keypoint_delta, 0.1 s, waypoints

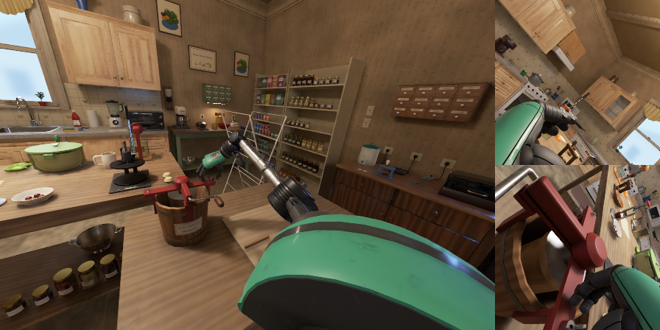R -146 327 680, -14 92 36, -94 -1 -35, 46, tips 15 16 124, 24 77 125, 6 77 125, -10 40 66, -21 39 59. L -561 141 -64, -45 -9 89, 85 25 46, 96, tips 15 12 123, 21 -106 124, 4 -106 125, -13 -107 122, -28 -104 102. Base. Head -60 18. Camera 1385, 2 35 94, 100 -7 0

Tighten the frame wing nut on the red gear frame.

R500500500497500497505500502t500500500i500500500r500500500l500500498 L500499500500500499500500499 B500500500 E501500
